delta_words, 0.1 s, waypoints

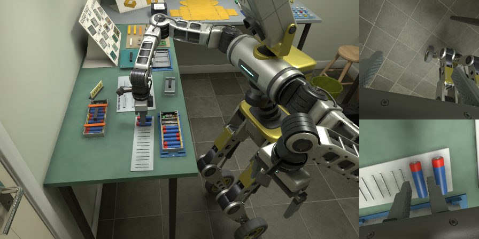R -135 760 816, 0 100 0, -6 0 100, 26. L 238 564 350, 0 100 0, -46 0 89, 110. Base. Camera 1623, 2 68 73, 100 -2 0

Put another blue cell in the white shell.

R down 12 tipaway 0 L left 1 tipaway 0 B500500500
